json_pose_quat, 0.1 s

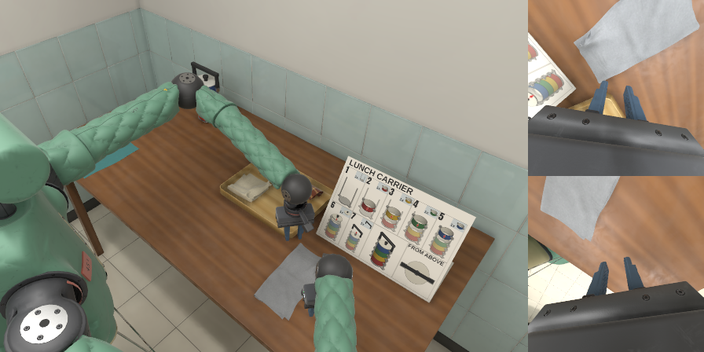R 668 -282 886, -4 12 -99, 95 -30 -8, 29. L 736 -27 892, 0 1 -100, -95 31 0, 30. Base. Camera 275 -745 1931, 33 66 -68, 89 -45 -1
{"right": {"position": [0.668, -0.282, 0.886], "rotation": [0.060, -0.805, -0.590, -0.017], "gripper": 0.029}, "left": {"position": [0.736, -0.027, 0.892], "rotation": [0.002, -0.589, 0.808, 0.002], "gripper": 0.030}, "base": [0.000, 0.000, 0.000]}

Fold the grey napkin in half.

{"right": {"position": [0.671, -0.276, 0.885], "rotation": [0.057, -0.795, -0.604, -0.018], "gripper": 0.032}, "left": {"position": [0.732, -0.027, 0.889], "rotation": [0.001, -0.607, 0.795, 0.003]}}
